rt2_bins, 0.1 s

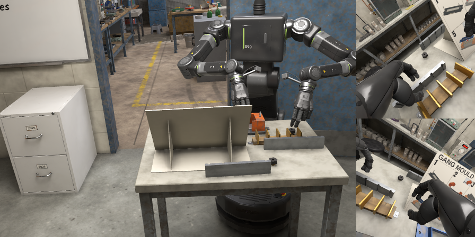R 519 43 154, 5 19 -98, 96 27 10, 35, tips 15 22 124, 24 72 126, 6 72 125, -10 40 66, -21 39 59. L 489 245 117, 2 -20 -98, -100 -7 0, 35, tips 15 -22 124, 23 -72 125, 6 -72 125, -10 -40 66, -21 -39 59. Base. Camera 1926 311 765, -84 -36 -40, -37 93 -7

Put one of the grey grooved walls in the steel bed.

0 131 146 120 127 131 129 161 128 128 128 128 128 128 128 128 128 128 128 128 128 128 128 129 144 123 122 127 139 161 128 128 128 128 128 128 128 128 128 128 128 128 128 128 128 128 128 128
